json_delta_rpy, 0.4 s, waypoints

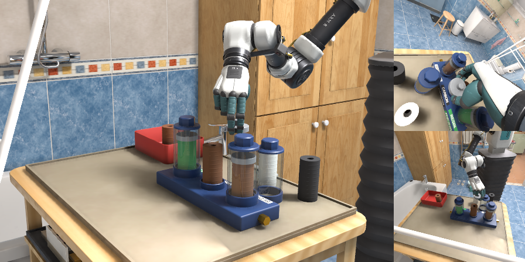R 487 -352 983, 0 -1 -100, 94 34 0, 45, tips 14 16 124, 23 76 125, 5 76 125, -10 43 56, -22 41 51. Base. Camera 1429 112 1244, -83 -50 -25, -52 85 0

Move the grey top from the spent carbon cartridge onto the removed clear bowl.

{"arm": {"position": {"x": -23.2, "y": 65.9, "z": -4.5}, "rotation": {"roll": 0.5, "pitch": 0.1, "yaw": 0.0}, "grip": 0.32, "thumb": {"thumb_x": 3.4, "thumb_y": 38.8, "thumb_z": -12.8}, "index": {"index_x": -1.7, "index_y": -19.4, "index_z": -4.1}, "middle": {"middle_x": 0.0, "middle_y": -19.7, "middle_z": -6.3}, "ring": {"ring_x": -0.4, "ring_y": -0.5, "ring_z": -0.2}, "little": {"little_x": 0.4, "little_y": 0.0, "little_z": -0.1}}, "base": {"forward": -0.1, "left": 0.1, "turn_left": 0.0}}
